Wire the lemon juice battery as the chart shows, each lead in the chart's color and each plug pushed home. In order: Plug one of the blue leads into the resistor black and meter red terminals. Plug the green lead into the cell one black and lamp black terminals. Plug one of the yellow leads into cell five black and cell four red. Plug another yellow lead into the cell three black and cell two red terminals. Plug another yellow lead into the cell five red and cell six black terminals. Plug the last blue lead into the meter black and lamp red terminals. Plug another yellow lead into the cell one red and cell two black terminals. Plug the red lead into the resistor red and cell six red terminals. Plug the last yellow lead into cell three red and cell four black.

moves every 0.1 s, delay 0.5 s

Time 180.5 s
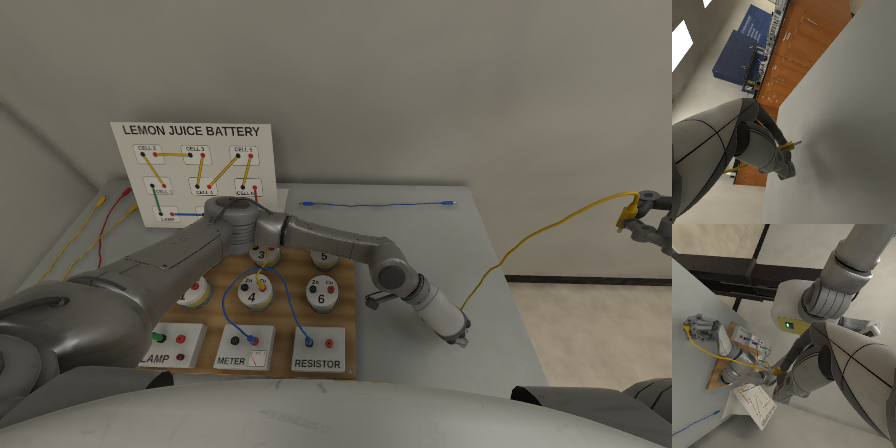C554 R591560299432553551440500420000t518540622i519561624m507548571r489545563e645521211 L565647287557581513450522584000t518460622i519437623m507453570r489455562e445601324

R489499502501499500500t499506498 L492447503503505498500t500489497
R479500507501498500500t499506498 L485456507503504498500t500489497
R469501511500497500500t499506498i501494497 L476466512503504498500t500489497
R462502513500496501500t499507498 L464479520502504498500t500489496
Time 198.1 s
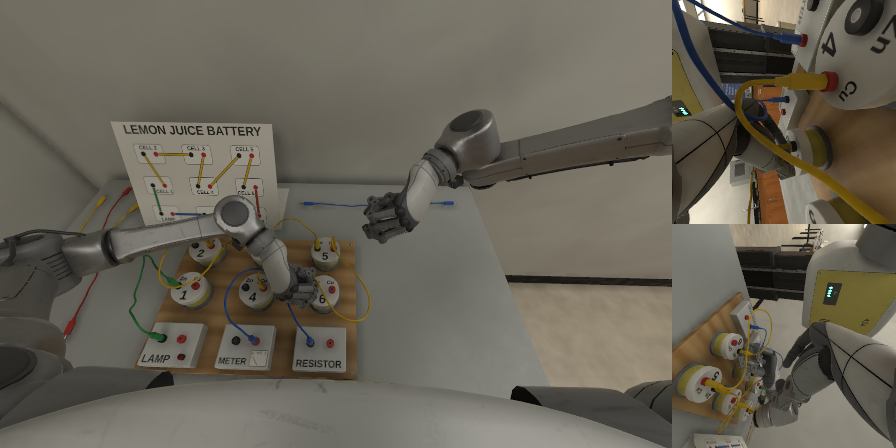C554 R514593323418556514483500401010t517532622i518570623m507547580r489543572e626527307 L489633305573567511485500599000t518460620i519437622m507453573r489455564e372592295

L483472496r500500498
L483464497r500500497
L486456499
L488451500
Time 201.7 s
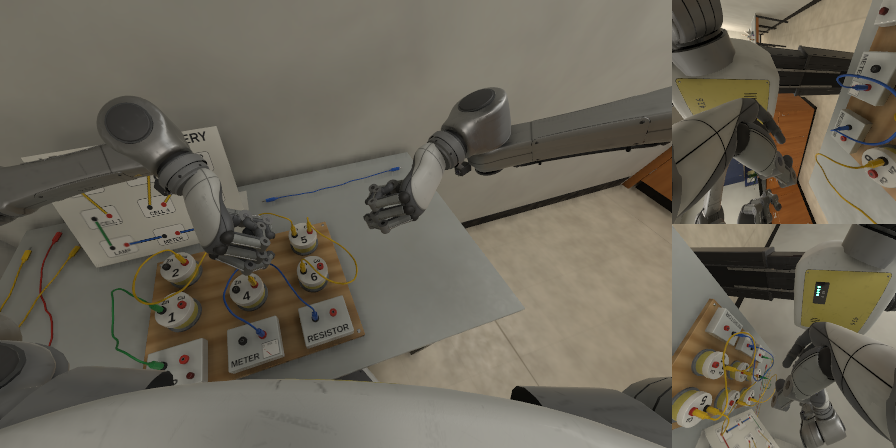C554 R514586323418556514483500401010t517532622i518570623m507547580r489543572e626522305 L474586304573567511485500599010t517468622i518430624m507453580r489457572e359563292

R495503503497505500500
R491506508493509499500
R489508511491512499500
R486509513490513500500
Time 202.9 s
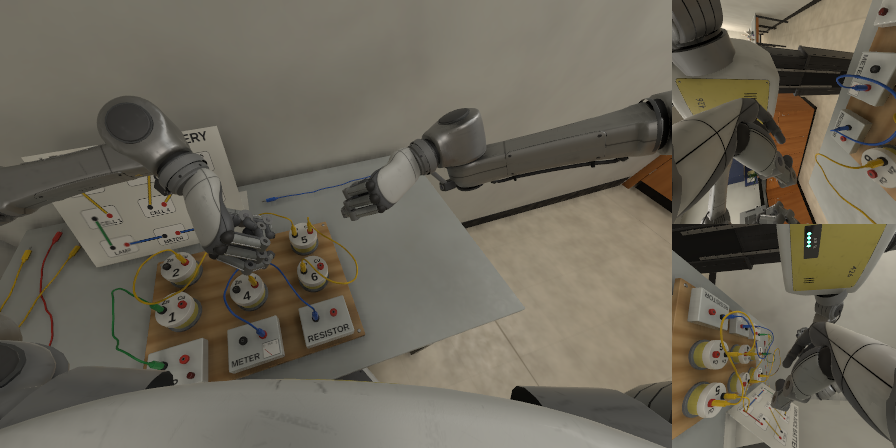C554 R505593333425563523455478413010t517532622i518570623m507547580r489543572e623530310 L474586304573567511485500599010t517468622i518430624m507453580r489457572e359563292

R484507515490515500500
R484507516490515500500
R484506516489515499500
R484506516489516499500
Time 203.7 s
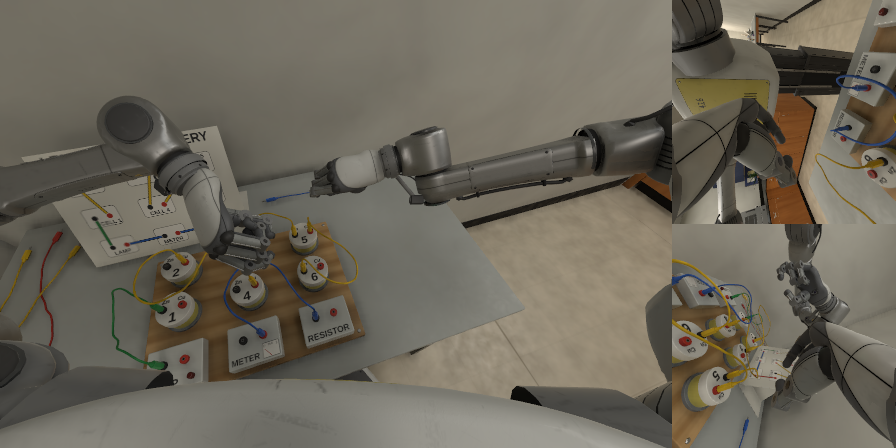C554 R491601347439574530423456453010t517532622i518570623m507547580r489543572e617544317 L474586304573567511485500599010t517468622i518430624m507453580r489457572e359563292

R484507516489516500500
R484507516490515500500
R484506516490515499500
R484506516489516499500
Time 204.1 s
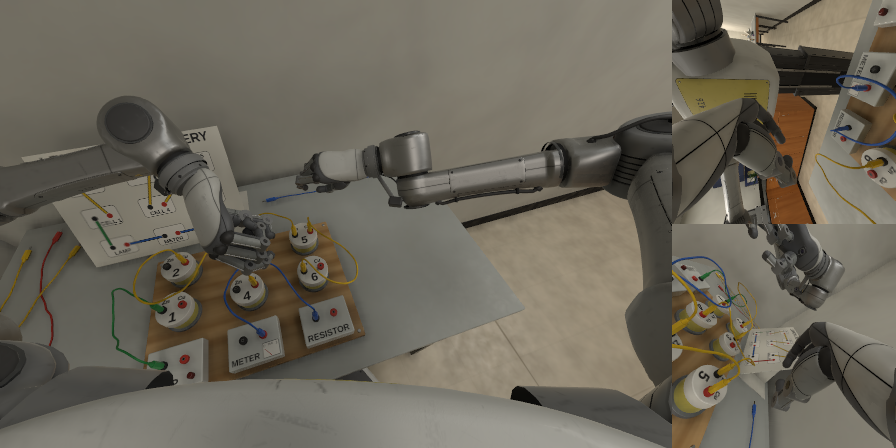C554 R484604354447580529415452478010t517532622i518570623m507547580r489543572e613554319 L474586304573567511485500599010t517468622i518430624m507453580r489457572e359563292

R484506517489516499500
R484506517490515499500
R484507517490515500500
R485508516490516500500
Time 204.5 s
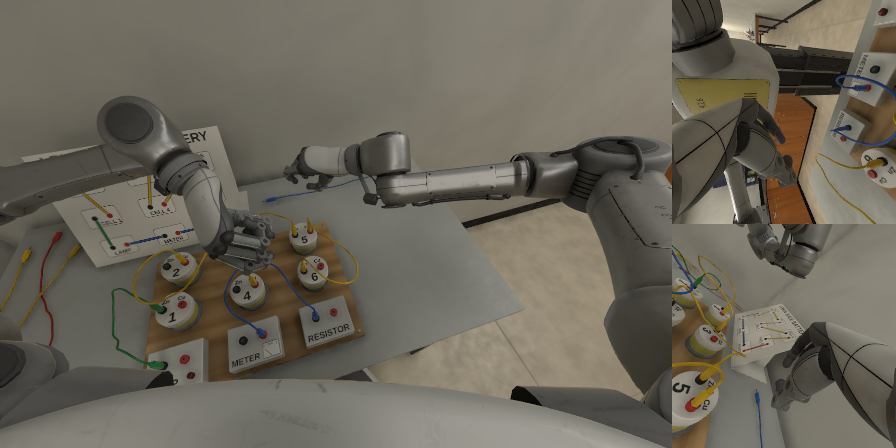C554 R477608361454585526413451506010t517532622i518570623m507547580r489543572e606565322 L474586304573567511485500599010t517468622i518430624m507453580r489457572e359563292

R485509516489516499500
R486511515489515499500
R487513514490515499500
R488514513490515499500
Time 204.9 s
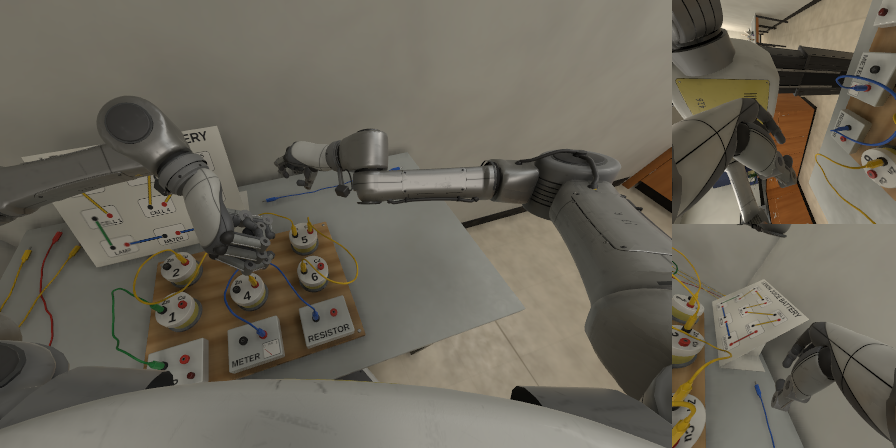C554 R471611369461590521416456533010t517532622i518570623m507547580r489543572e597573325 L474586304573567511485500599010t517468622i518430624m507453580r489457572e359563292

R488514513490515499500
R488515513489515499500
R488515513489515499500
R488515514490515499500
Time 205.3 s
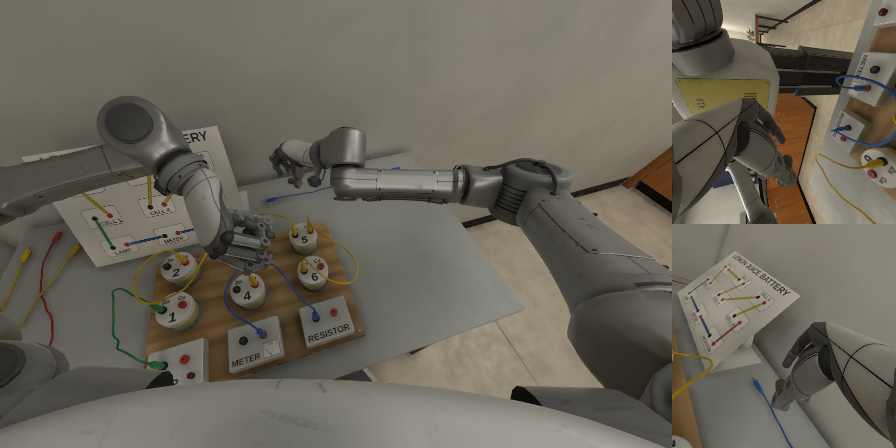C554 R464616376466593513426465557010t517532622i518570623m507547580r489543572e586580326 L474586304573567511485500599010t517468622i518430624m507453580r489457572e359563292

R489515514490515499500
R489515513490515499500
R489515513490515499500
R491518510492512499500
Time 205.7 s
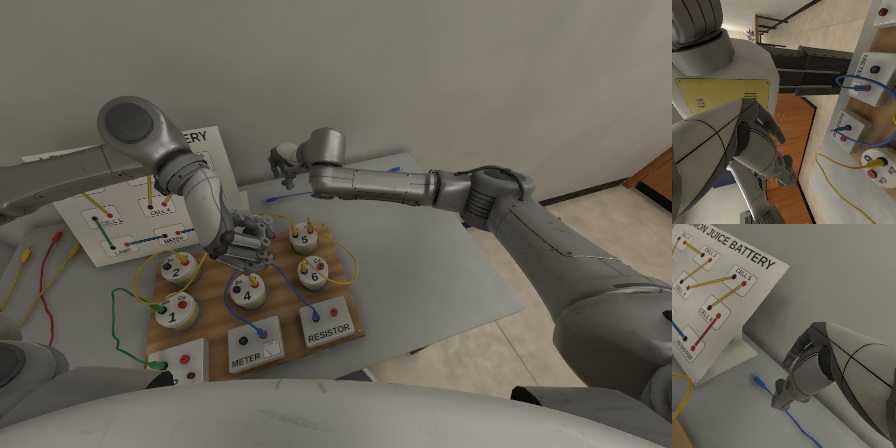C554 R459624381470595504440478577010t517532622i518570623m507547580r489543572e574585327 L474586304573567511485500599010t517468622i518430624m507453580r489457572e360563292

R494522507494509499500
R497526503497505500500
R500527501
R501521499501501500500
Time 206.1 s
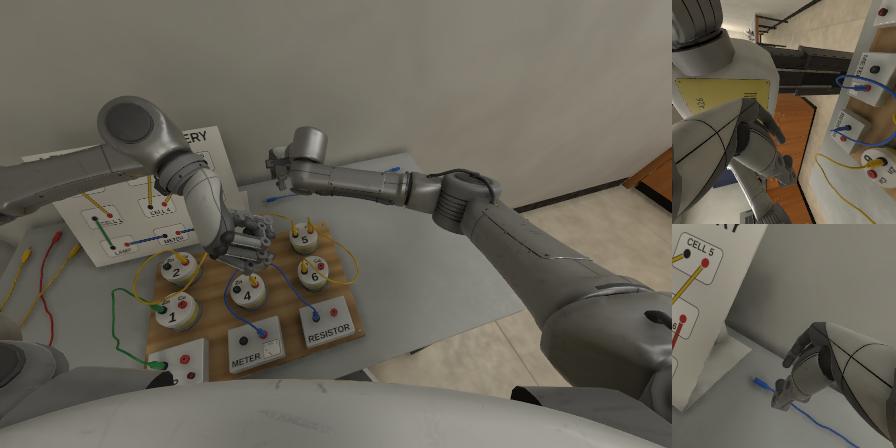C554 R454631387471595495458492591010t517532622i518570623m507547580r489543572e562587327 L474586304573567511485500599010t517468622i518430624m507453580r489457572e360563292

R501513499
R501505499
hold
R501499499
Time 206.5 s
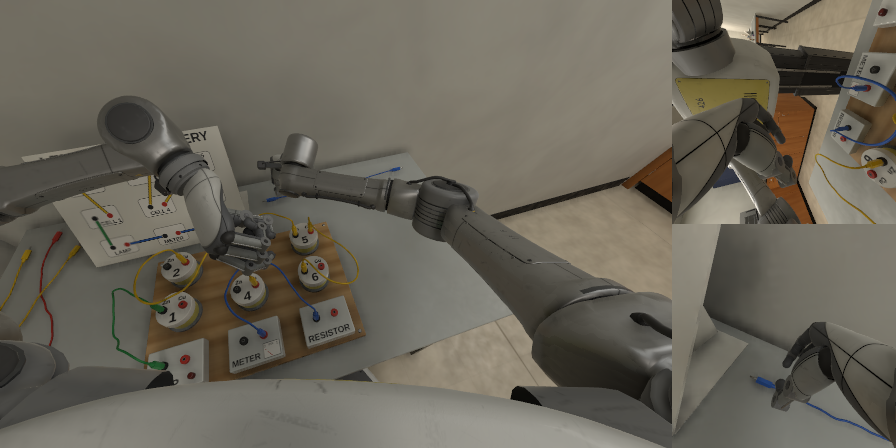C554 R451641390471595490469501595010t517532622i518570623m507547580r489543572e552590325 L474586303574567511485500599010t517468622i518430624m507453580r489457572e360563292

hold
R501499498
R498501497
R494505496
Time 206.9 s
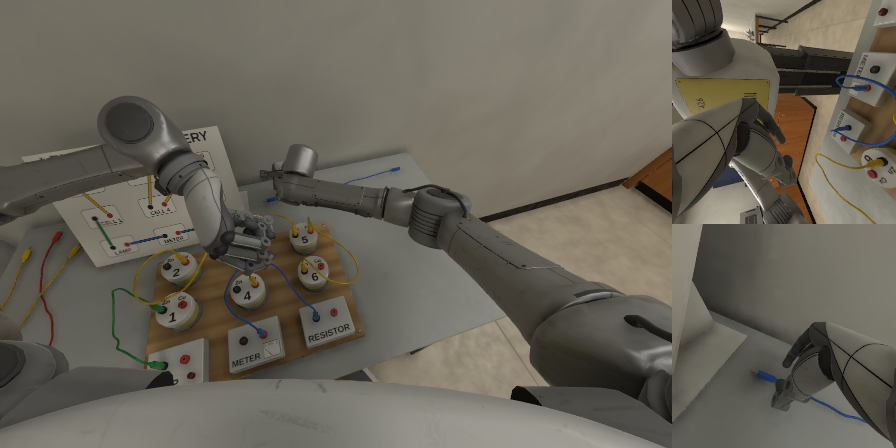C554 R451646390471595491469500595010t517532622i518570623m507547580r489543572e551594323 L474586303574567511485500599010t517468622i518430624m507453580r489457572e360563292

R489508494500499500500
R487510493
R491511494
R496510496
R500507498
R501504499
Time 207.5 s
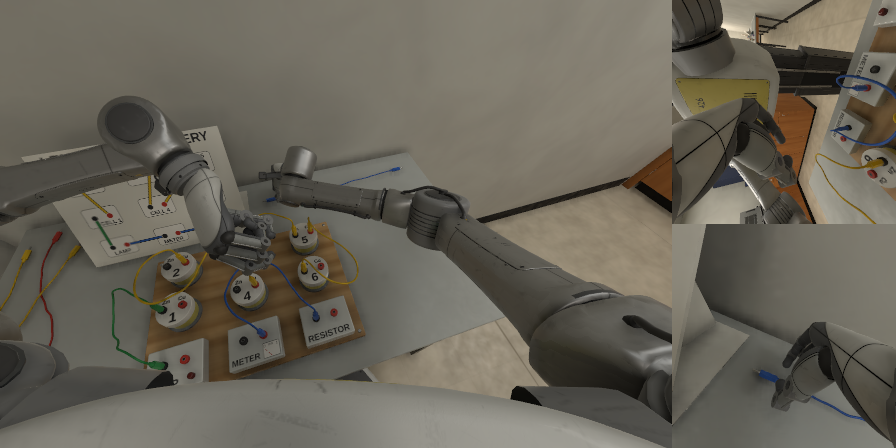C554 R450648390471595491469500595010t517532622i518570623m507547580r489543572e549595323 L474586304574567511485500599010t517468622i518430624m507453580r489457572e360563292

hold
Rt500502500i500498500
Rt500505499i500495499m500500498r500500498
Rt500508498i501493497m500500496r500500497
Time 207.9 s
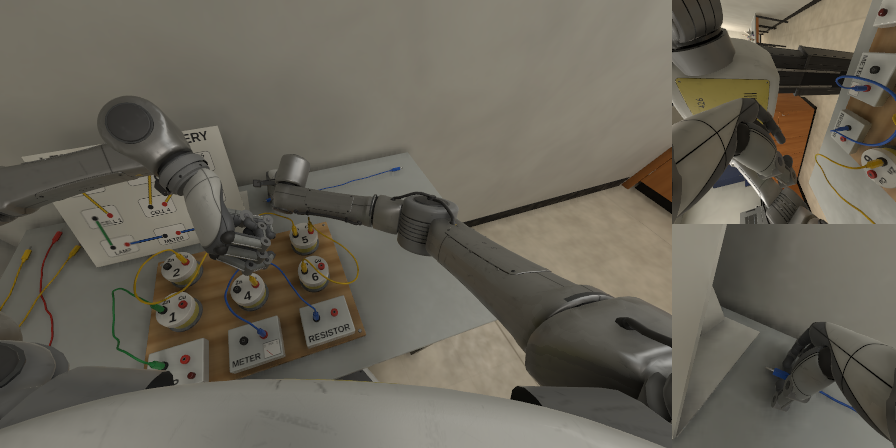C554 R446653388471595490468500595010t517532622i518570623m507547580r489543572e545597321 L474586304574567511485500599010t517468622i518430624m507453580r489457572e360563292

Rt500507498i501493498r500500497
Rt500505499m500500497r500500497
Rt500502500i500498500m500500497r500500497
Rt500501501i500499501m500500497r500500497
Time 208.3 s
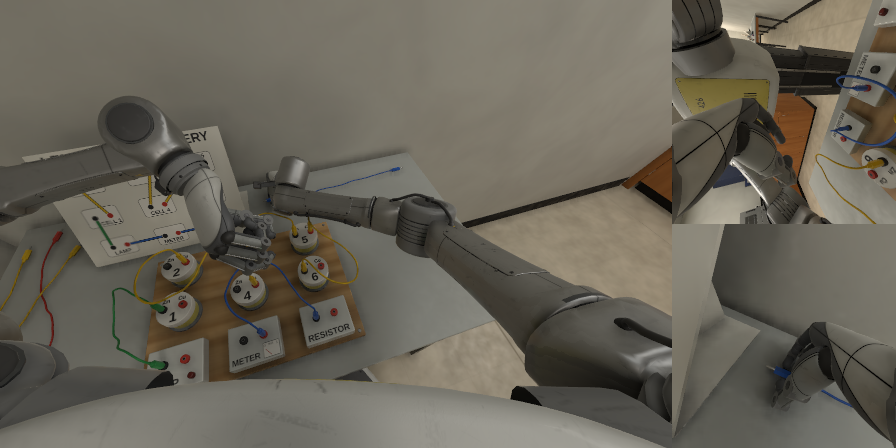C554 R446653388471595490469500595010t517532622i518570623m507547580r489543572e544597321 L474586304574567511485500599010t517468622i518430624m507453580r489457572e360563292

Rm500500497r500501497
Rm500501497
R501501499t500502500i500498500r500501498
R501502499t500503499i500497499r500501498e498498501
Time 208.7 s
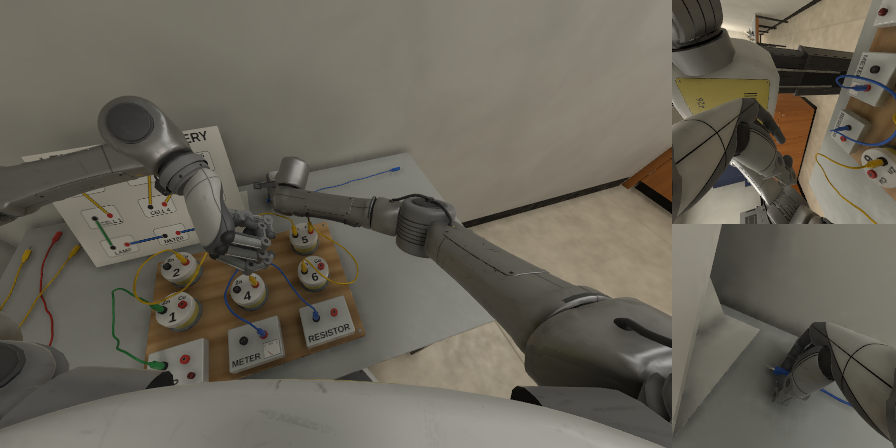C554 R446654388471595490469500595000t518538620i519563621m507547576r489544568e544597320 L474586304574567511485500599010t517468622i518430624m507453580r489457572e360563292

Rr500501499e498498501
Rt500503500
Rt500503500m500500501r500500501
Rt500503500
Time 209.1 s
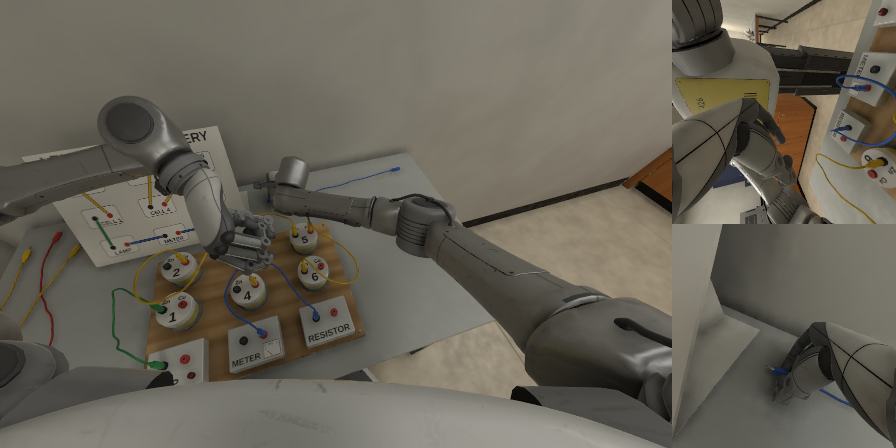C554 R446654388471595490469500595001t518538621i519563622m507547572r489544564e544597321 L474586304574567511485500599010t517468622i518430624m507453580r489457572e360563292

Rt500503500
hold
Lt500501500i500499500
R501499498
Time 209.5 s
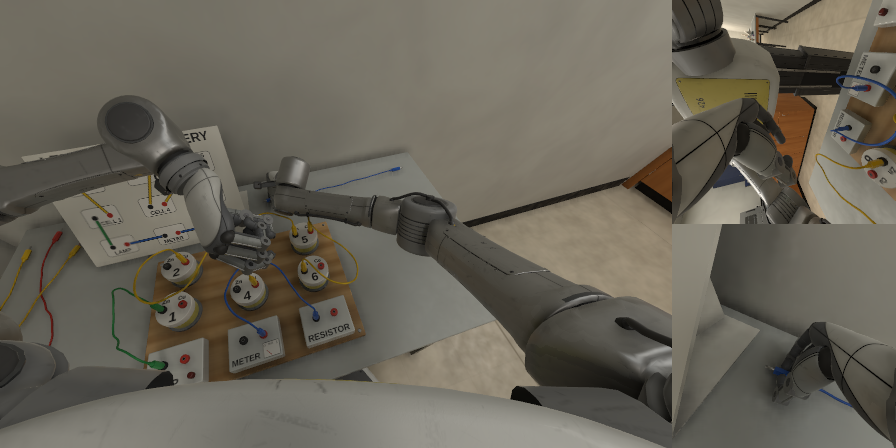C554 R446654388471595490468500595000t518539621i519563622m507548572r489545564e544597321 L474586304574567511485500599010t517468622i518430624m507453580r489457572e360563292

R501495498
R502487498501499500500 Lt500501500
R505479496503497500500t500503499i501496499
R511472493506493500500t500501500i500498500
R515467490508489500500e531489509
R518464489510487500500t500503499i500497499e535486509
R519462489511486500500t500504499m500500499r500500499e536484508
R519462488511486500500t500505498i501496498m500500498r500501498e535483507
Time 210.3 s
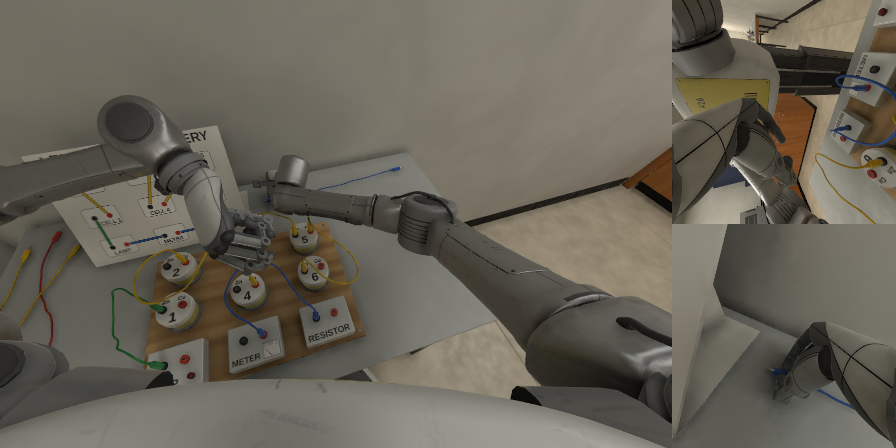C554 R446651387471595491468500595000t518540622i519562622m507548572r489545564e545596321 L474586304574567511485500599012t516469622i518429624m507453580r489457572e360563292

R519462487511485500500t500505498i501495498m500501497r500501497e536481506
R520462487511485500500t500506498e534478506 L502500499
R520462488511485500500t500506498e533476505 L503500500
R520463488512486499500t500507498i501493497m500500499e532473504 L507501503502501500500
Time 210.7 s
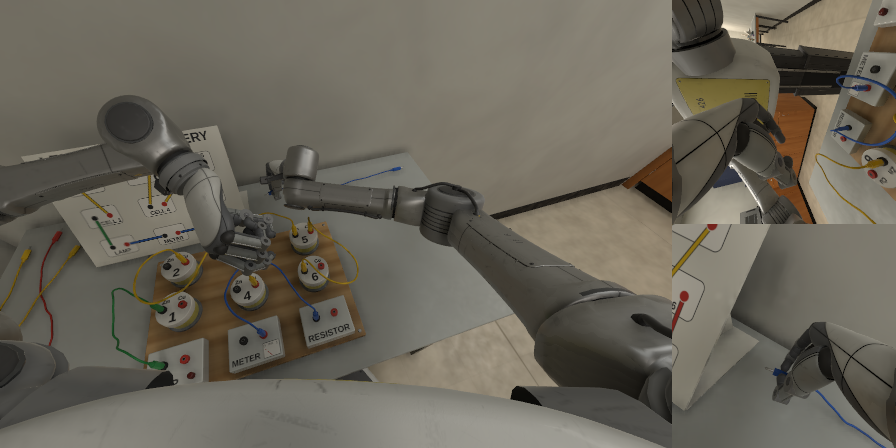C554 R451639385472596498455489589000t518540622i519562623m507548572r489545564e558592325 L474586304574567511485500599012t516470622i518429624m507453580r489457572e360563292

R521464488512486499500t500507498e531473502 L511503506503501500500
R522465487511485500500t500507497 L514504509503501500500
R524469486511485500500 L515505510503502500500
R528477484511485500500 L515505510504502500500
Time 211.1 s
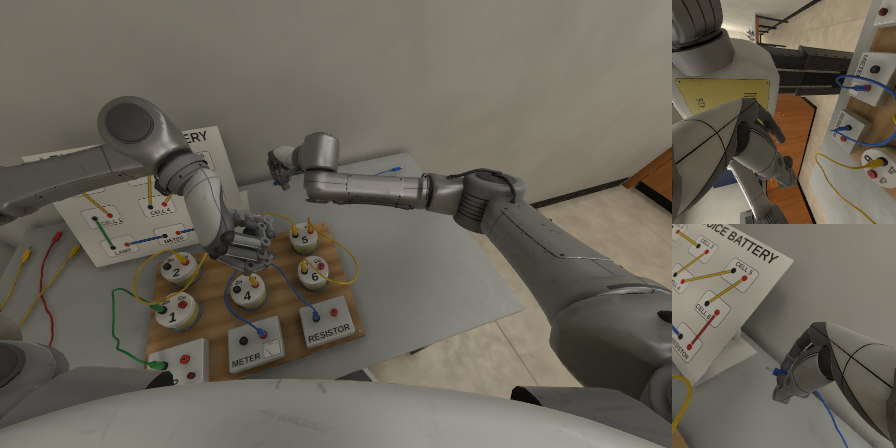C554 R459623380471595509438475575000t518540622i519562623m507549569r489546561e573585327 L474586304574567511485500599012t516470622i518429624m507453580r489457572e360563292

R532484482511485500500 L515504509504502500500
R536490479511486500500 L516504509504501500500
R538493478511486500500 L516505510504501500500
R539495478511485499500 L515505510504502500500
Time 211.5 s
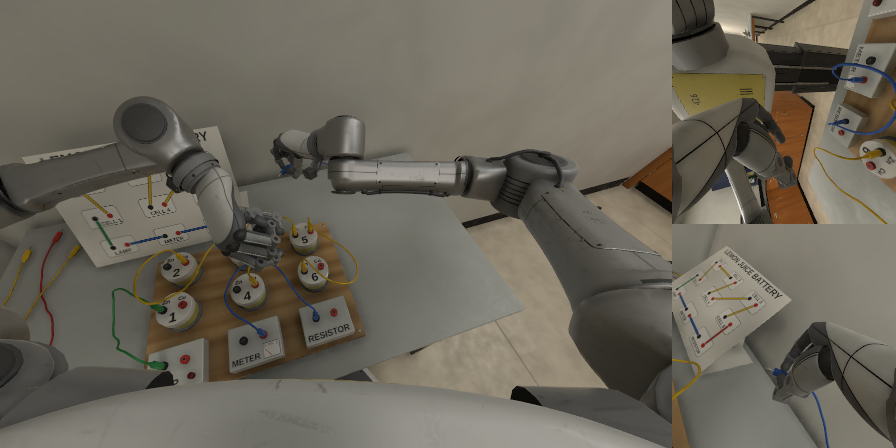C554 R468608376469593520425464555000t518540622i519561623m507549568r489546561e588575328 L478588307574566512487497599012t516470622i518429624m507453580r489457572e363565296

R539496479512485499500 L515505510504502500500
R539496479511485500500 L515504509503501500500
R539496478511485500500 L515504510503501500500
R539496478511486499500 L514504510504502500500
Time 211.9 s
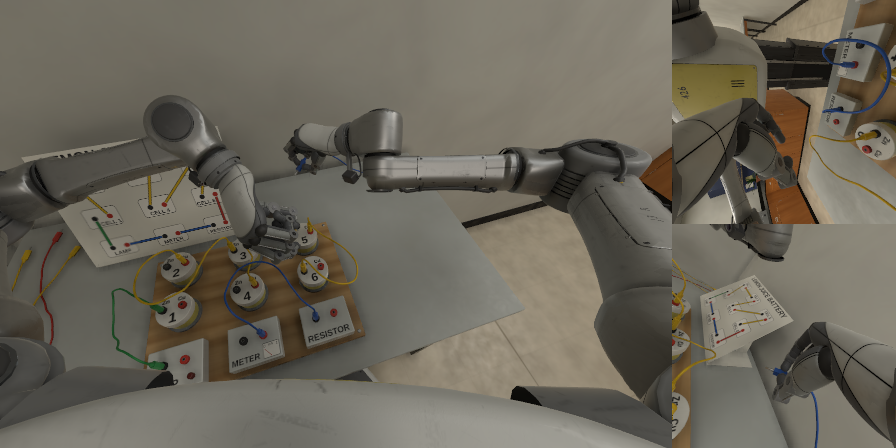C554 R480600369465589528415457531000t518540622i519561623m507549568r489546561e604567322 L484590311575565514490491599012t516470622i518429624m507453580r489457572e369568303

R539497479511486499500 L514505510504502500500
R539496479511485500500 L514505510504501500500
R536496480510486500500 L513504509504501500500
R523497487506491499500 L508503505
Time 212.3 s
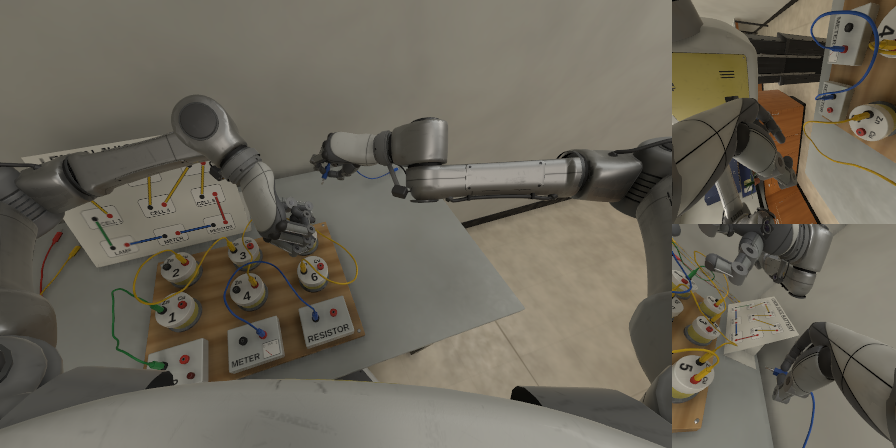C554 R496598360459584536411454505000t518540622i519561623m507549568r489546561e621558312 L490593316575564515492487599012t516470622i518429624m507453580r489457572e374570309

R508499495
hold
Rt500505498i501496498
Rt500503499i501498499m500500501r500500501
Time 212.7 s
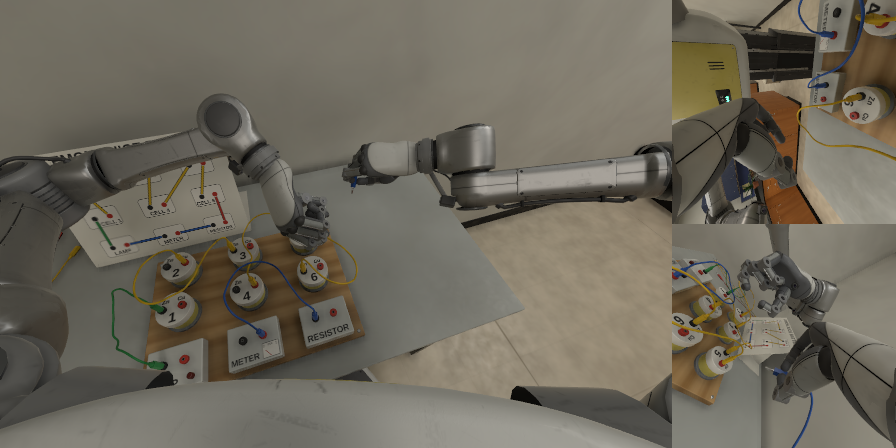C554 R512596352451577541413456478000t518540622i519561623m507549568r489546561e633543301 L496595321576564516495481598012t516470622i518429624m507453580r489457572e381571315

Rt500503499m500499502r500499502
Rt500503499i500497499m500499503
Rt500503499r500499502
L499499499
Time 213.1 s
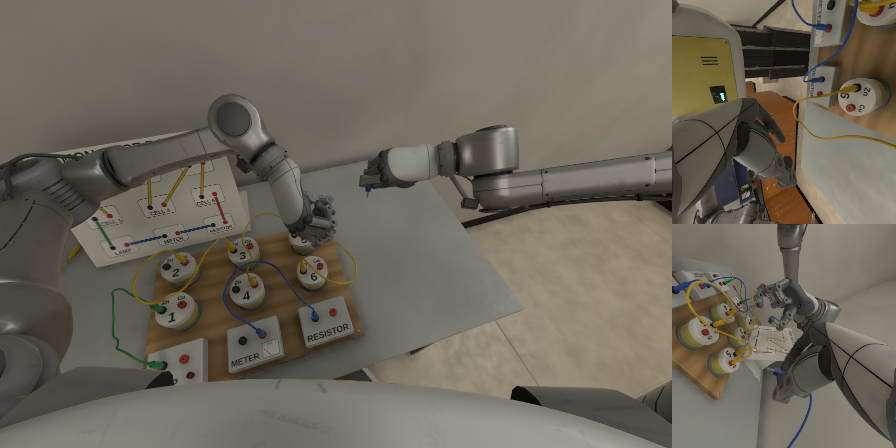C554 R518596349448575541415458469000t518540622i519561623m507549568r489546561e635537297 L498596323576563517495480598012t516470622i518429624m507453580r489457572e383572317

hold
hold
hold
R502499498501499500500 L501500499
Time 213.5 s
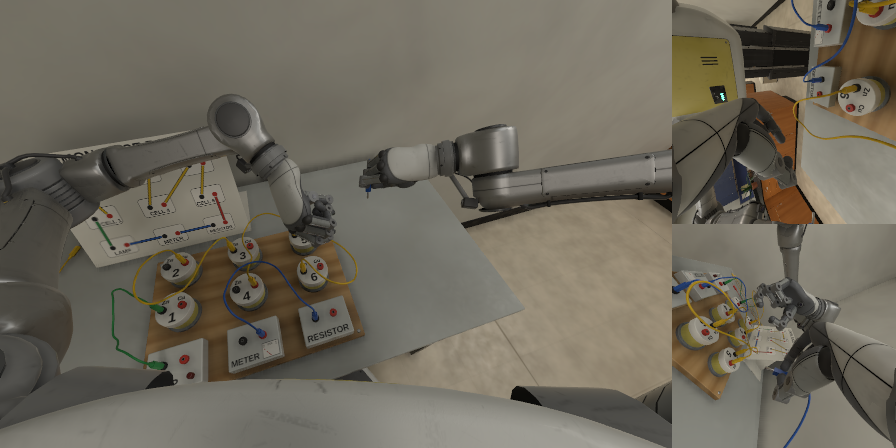C554 R518596349448575541415458469000t518540622i520561623m507548570r489545562e635536297 L498596323576563517495479598012t516470622i518429624m507453580r489457572e382571316

R515497491505494500500 L506502503502501500500
R529494484510489500500 L511503508503501500500
R535490481512486500500t500503499m500500501 L515504509503502500500
R534487481512485500500t500504498i501496498 L515505509504502500500
R532485482511485499500t500505498i501495498m500500499r500501499 L514505510504501500500
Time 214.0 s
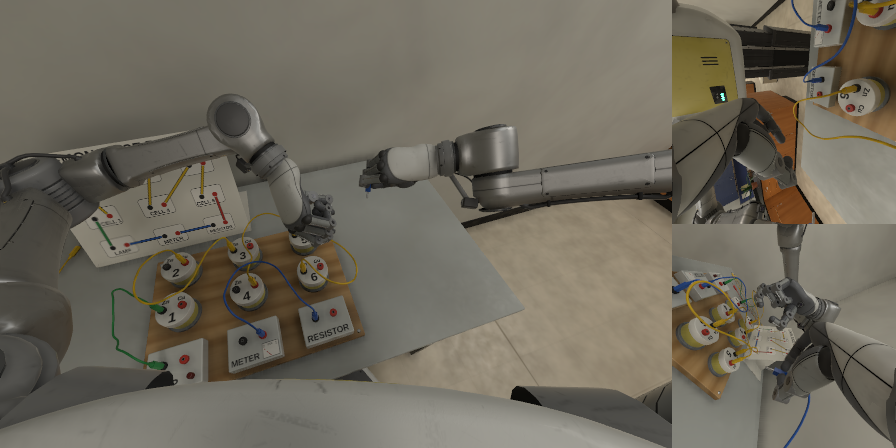C554 R518596349448575540415458469000t518540622i519562623m507547571r489545563e635536297 L498596323576563517495479598012t516470622i518429624m507453580r489457572e382571316

R530483483511486499500t500505498i501494498m500501498r500501498 L513504510504501499500
R527482484510486499500t500506498i501494497 L513504510504502499500
R526482486510487499500t500507498i501493497m500501498r500501498 L513505510504502500500
R525483487510487499500t500507497 L514506510504501500500
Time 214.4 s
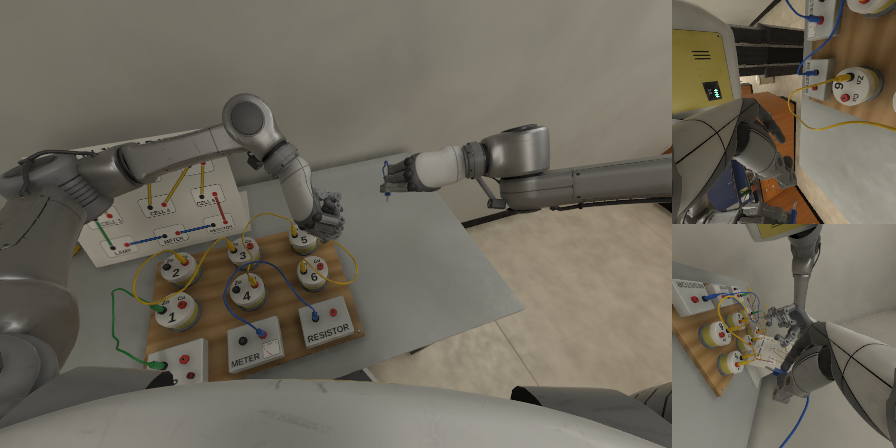C554 R529593343442569542421464450000t518540622i519561623m507547571r489545563e639530290 L503597326576563517498476597012t516470622i518429624m507453580r489457572e387572319

R523485487509488499500t500508497 L513506510504501500500
R521485488508489499500t500508497m500500499 L512508509503501500500
R520486489508490500500 L511509508503502499500
R518487489507490500500 L511510508504502499500
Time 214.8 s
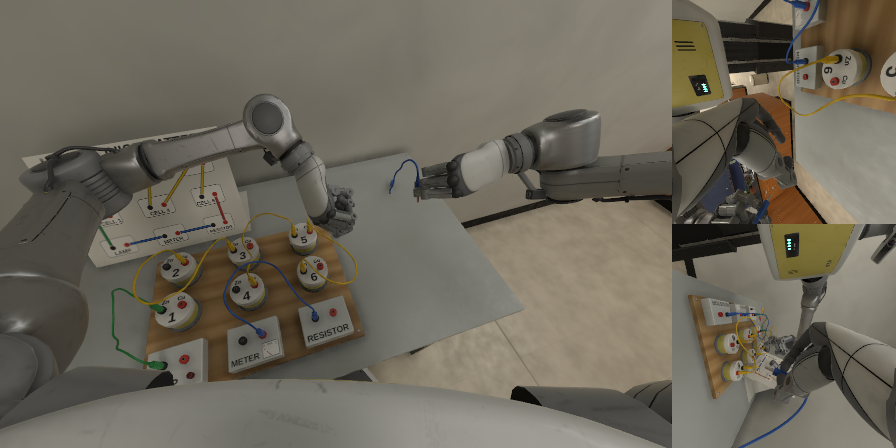C554 R542585336434563541433475431000t518540622i519561623m507548570r489546562e643523279 L509600331577561519500470596012t516470622i518429624m507453580r489457572e393573323

R516487490507490499500 L511510508504501500500
R515487490507491499500 L511510508504501500500
R515487491506492500500 L510511508504502500500
R512487493505494500500 L510511508504502500500
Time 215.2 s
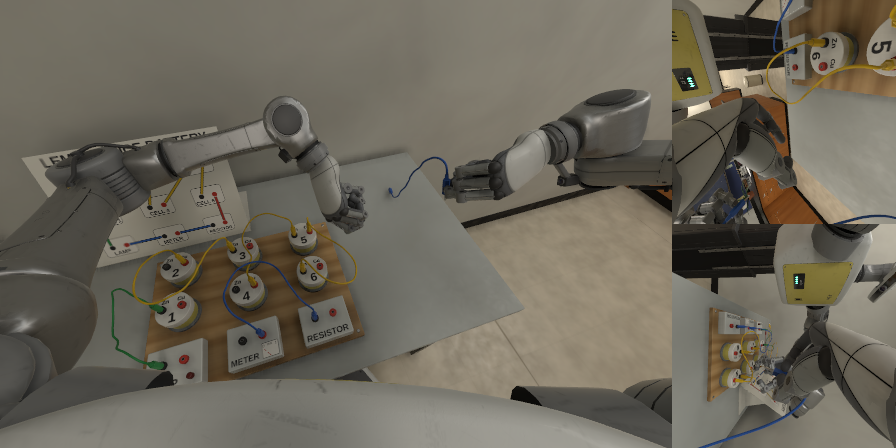C554 R551579331428558538445485418000t518540622i519561623m507549568r489547561e646520270 L515603336577560520502466594012t516470622i518429624m507453580r489457572e399574326

R508487495504495500500 L511510508504501500500
R504486496503496500500t500507497i501494497 L511510508503501500500
R503486496t500504498i501496498 L510511508503501499500
R501487497501499500500t500503499i501497499m500499502r500499501 L510511508504501499500
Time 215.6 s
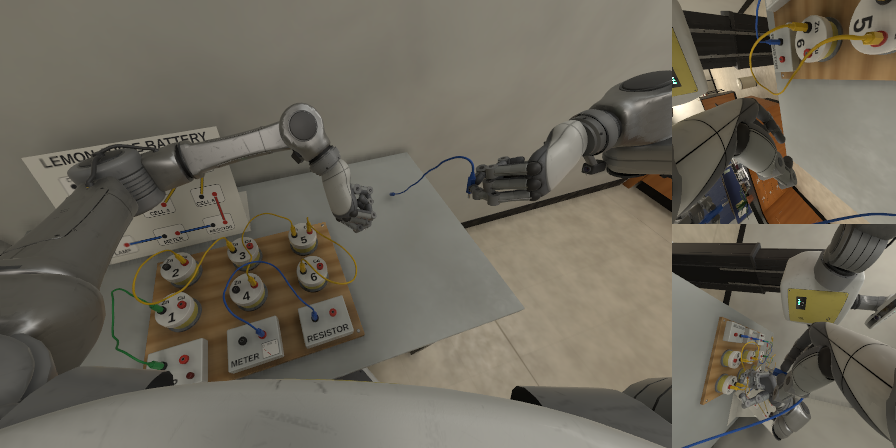C554 R559574327424555534456495410000t518540622i519561623m507549568r489547561e647519264 L520608340578559521505461592012t516470622i518429624m507453580r489457572e404576328

R500487498t500503499m500499503r500499502 L510510508504502500500
R499488499t500503499m500499503r500499503 L511510508504502500500
R499489499t500503499m500500502r500499502 L511511508504501500500
R498489499 L511510507504501500500
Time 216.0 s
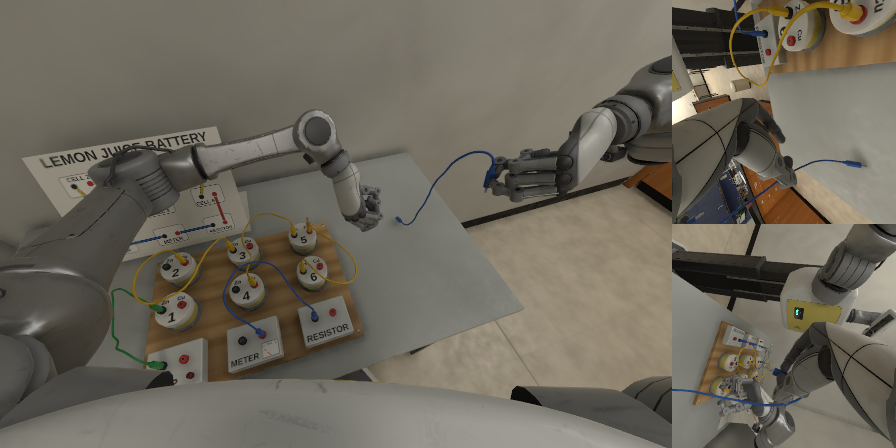C554 R562569325421553532462500407000t518540622i519561623m507549568r489547561e648518261 L526613344579558522507457590012t516470622i518429624m507453580r489457572e410578330

R498490499 L509509507503501500500
R498493498 L506507505502501500500
R498495498 L503504503502500500500
L502501500
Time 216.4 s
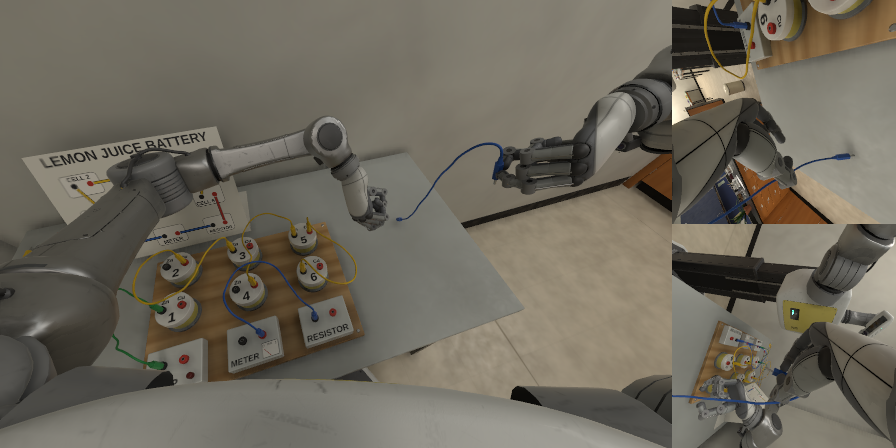C554 R563564325421552532463500407000t518540622i520561623m507547571r489546563e648517259 L531618348580556523509452587012t516470622i518429624m507453580r489457572e415580331

L500499499
R499499499
hold
hold
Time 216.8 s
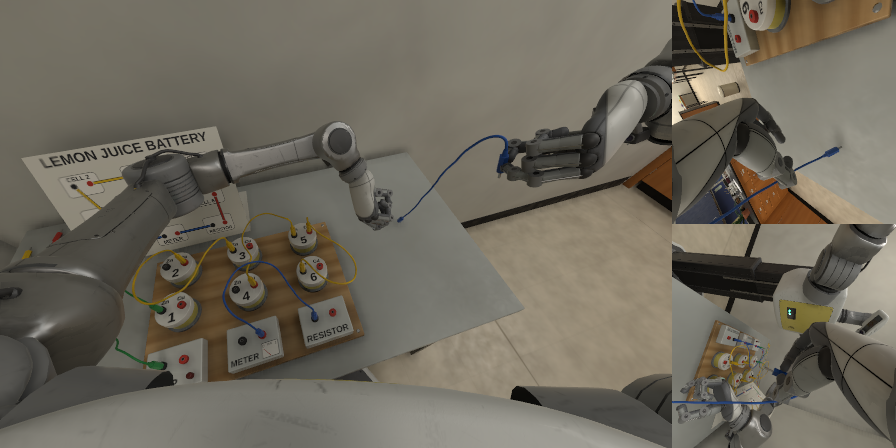C554 R563561325421552532463500407000t518540622i520561623m507548571r489545564e648517258 L534622351580555524510449585012t516470622i518429624m507453580r489457572e420581332

hold
R498499499
R497499498 L498499499
hold
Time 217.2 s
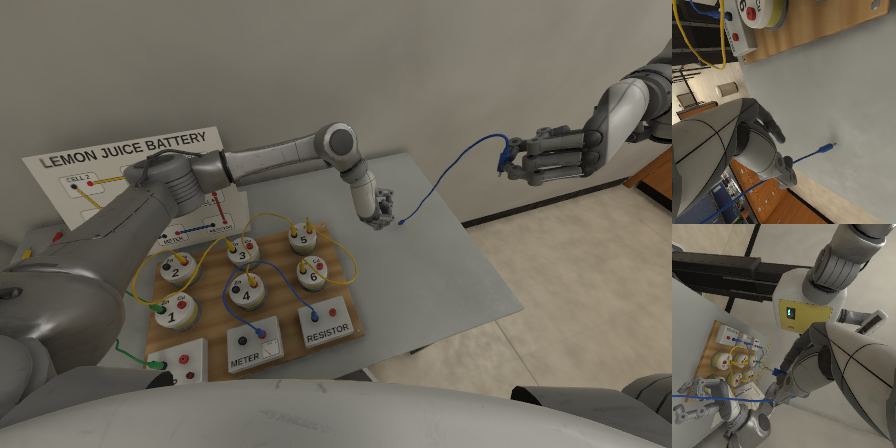C554 R563560325421552532463500407000t518540622i520561623m507548571r489545564e648517258 L535622351580555524510448585012t516470622i518429624m507453580r489457572e420581332

hold
L499499499
hold
L501503500500501499500
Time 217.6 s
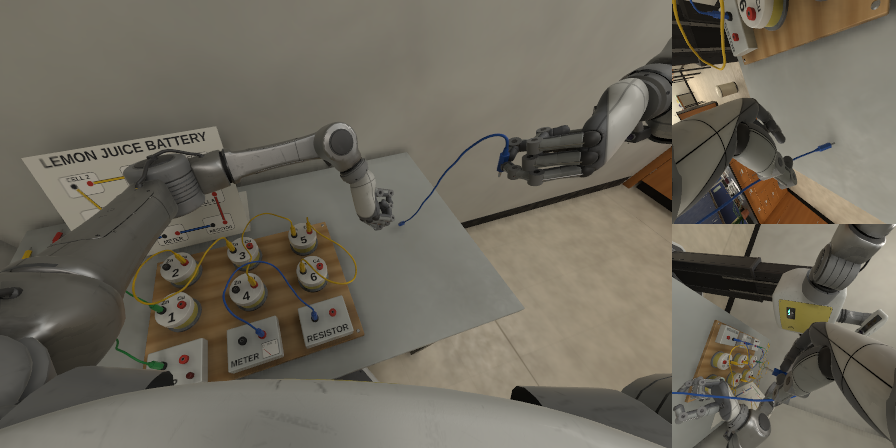C554 R563560325421552532463500407000t518540622i520561623m507548571r489545564e648516259 L535622351580555524510448585012t516470622i518429624m507453580r489457572e420581332

L503510502499501498500
L506519506497501498500
L509528509496502497500
L512533510496503496500
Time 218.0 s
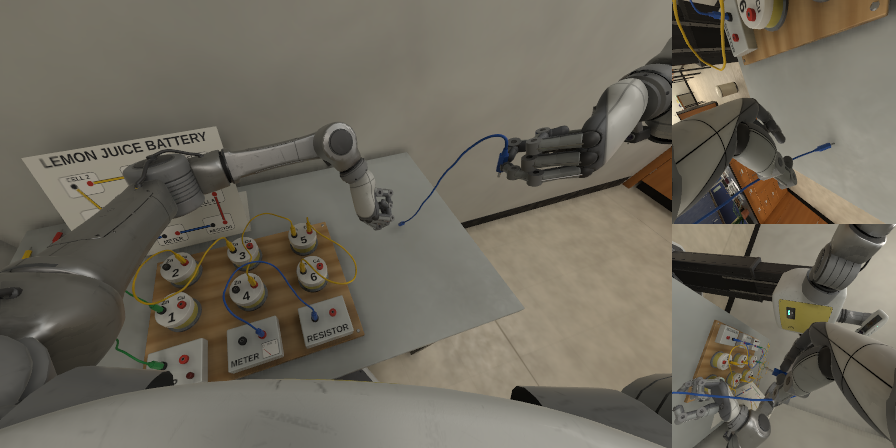C554 R562560325421552532463500407000t518540622i520561623m507548571r489545564e648517259 L535622351580555524510448585012t516470622i518429624m507453580r489457572e420581332

L513534509496502496500
L514530508497501497500
L514524505498501498500
L515517503
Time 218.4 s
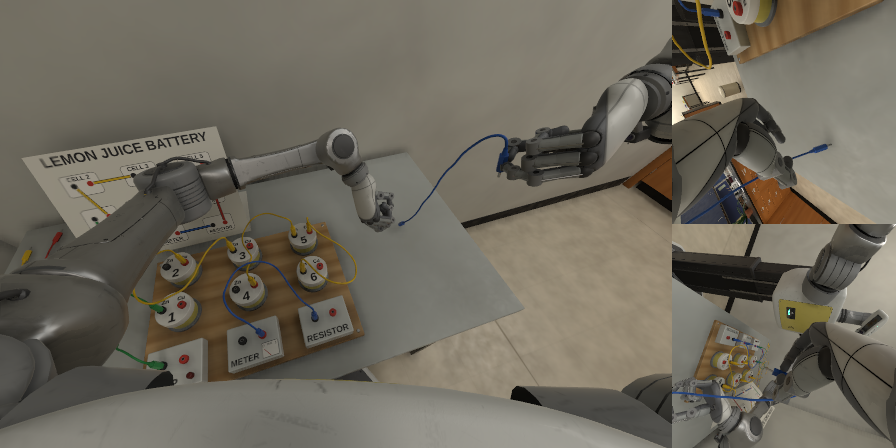C554 R562560325421552532463500407000t518540622i520561623m507548571r489545564e648517259 L537628354582554521511450586012t516470622i518429624m507453580r489457572e423585331

L515512502
L512508501
L508505500
L504502499
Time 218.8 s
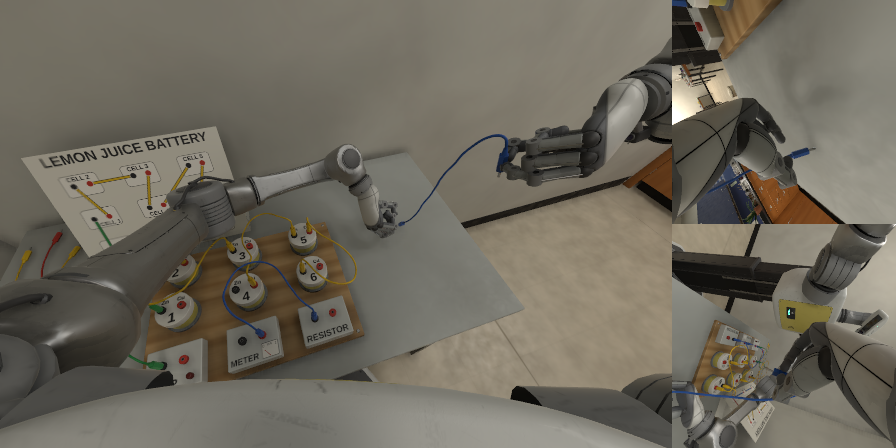C554 R562560325421552532463500407000t518540622i520561623m507548571r489545564e648516258 L543642357585551515511455589012t516470622i518429624m507453580r489457572e432594328

hold
hold
Lt500499500i500502500
Lt501496500i501505500
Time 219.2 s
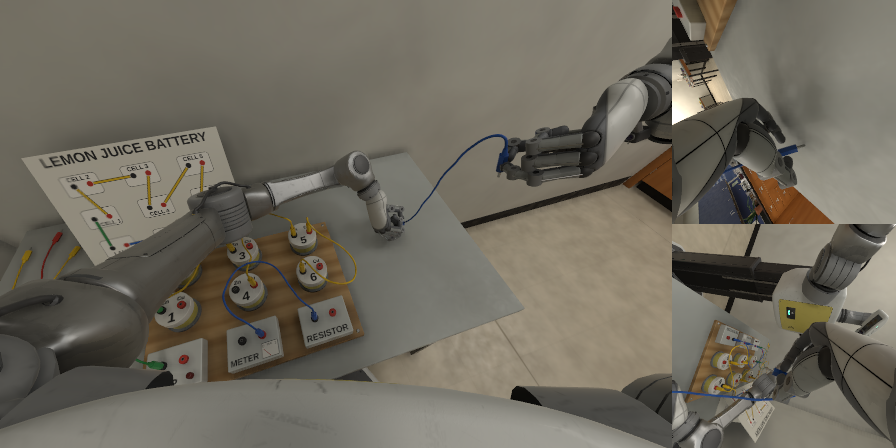C554 R562560325421552532463500407000t518540622i520561623m507548571r489545564e647516259 L549647358585550514511455589012t516470622i518429624m507453580r489457572e441596327

hold
Lt501496500i501505500
Lt501496500i500505500
Lt501496500i500505500
Lt501496500i500505500
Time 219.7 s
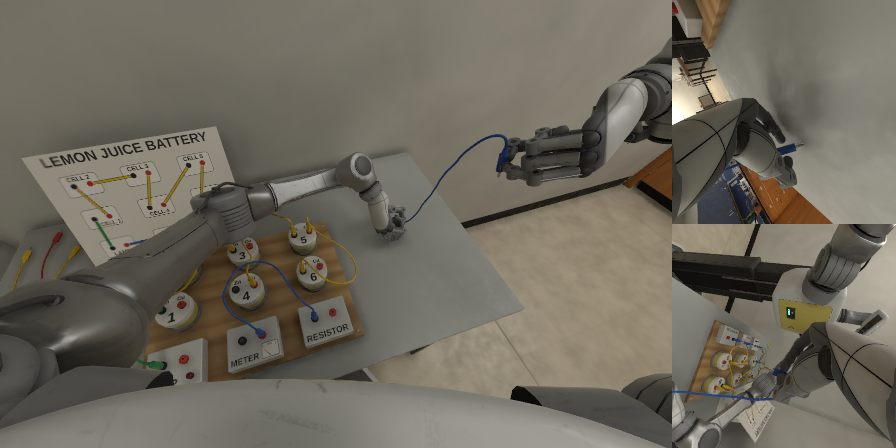C554 R562560325421552532463500407000t518540622i520561623m507548571r489545564e647516259 L550648358585550515511455589011t516469622i518430624m507453580r489457572e442596327

Lt499500500i500501499
Lt500496498i501505497m500500499r500500498
Lt501491497i502509495m500500496r500500497
Lt501487495i502512494r500500497
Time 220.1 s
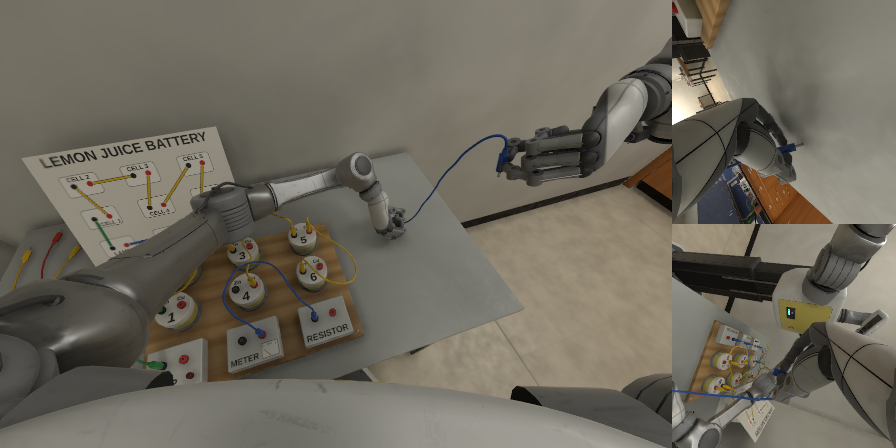C554 R562560325421552532463500407000t518540622i520561623m507548571r489545564e647516259 L550648358585550515511455589003t517464622i519436624m507453580r489457572e442596327

Lt501488496i502510495m500500496r500500497
Lt501488496i502510495m500500497r500500497
Lt501488496m500500497r500500497
Lt501489496m500500497r500500497
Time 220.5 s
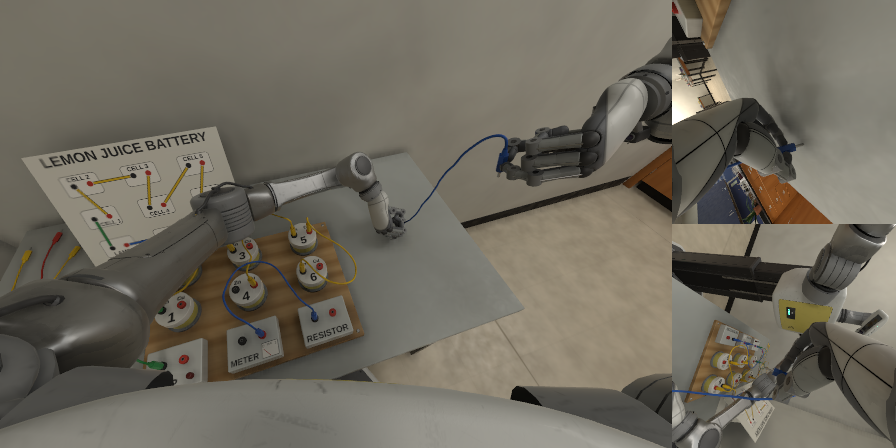C554 R562560325421552532463500407000t518540622i520561623m507548571r489545564e647516259 L550648358585550515511455589001t517463622i519439623m507453580r489457571e442596327

Rt501505499i500496498m500500501 L499498499t501489496m500500497r500499497
Rt501505498i500495497m500500499r500500499 L498491499500499500500t501489496m500500497r500499497
Rt502506498i501494497m500500498r500501498 L497482498499498500500
L495469496498497499500t501489496m500500497r500499498
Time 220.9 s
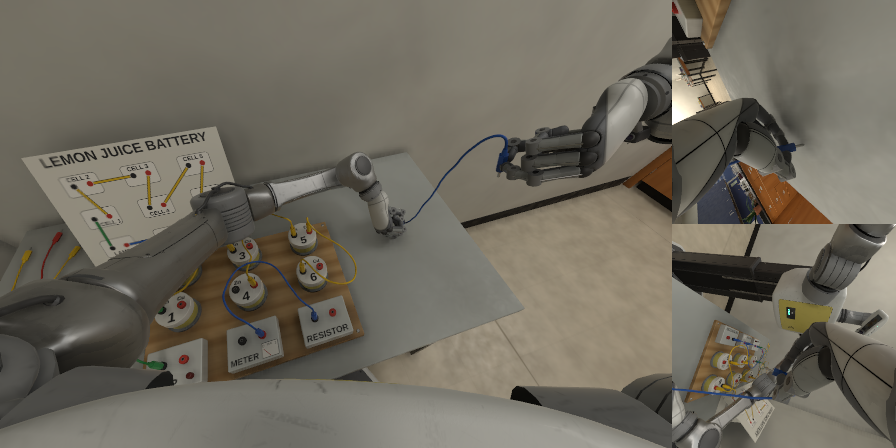C554 R562560325421552532463500407000t518540622i520561623m507548571r489545564e647516259 L550648358585550515511455589000t518462622i520440623m507453575r489457567e442596327

Rm500501498r500501498 L493457494497497499500
L491449494496496499500
R498500499t502506498 L491447494496496499500t501489496m500499499r500499499
R493500497500499499500 L491447493496496499500
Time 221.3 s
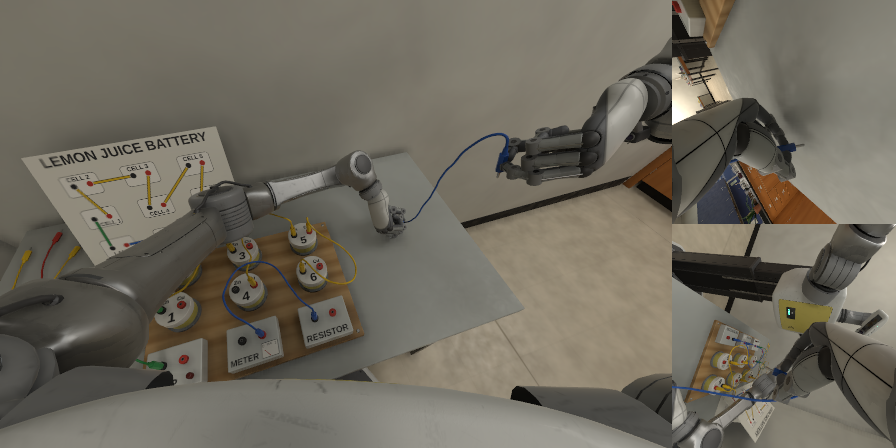C554 R562560325421552532463500407000t518540623i519561623m507548571r489545563e647516259 L550645358585550515510455589000t518462622i520440623m507453571r489456563e442596327

R486501494 L490448493496496499500
R477501490500498499500 L484457489496496499500
R469502486500497499500e495495513 L476467484496496499500
R464503484500496499500 L465480478496496498500t501489496i501511495
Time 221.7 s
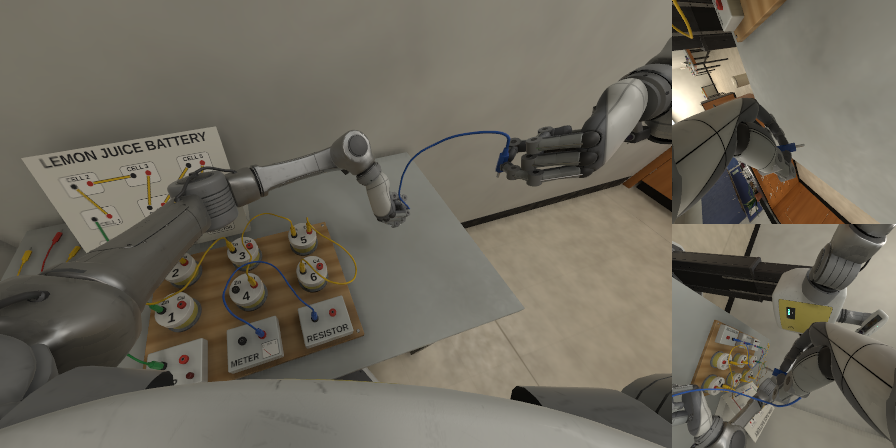C554 R562560325421552532463500407000t518540623i520561623m507549569r489546561e648517259 L547627357584550518505459591000t518462622i520440623m507453568r489455561e435590330

R462502484500496498500t502507497m500500499 L458490474496496498500t501489496
R463503484500497498500t502508497i501492496 L454496472496497499500t501489496
R463503484500496499500t502509497i501491496 L454497470495497499500t501488496
R464503483500496499500t502511496i501490495 L455498470495496499500t501488496
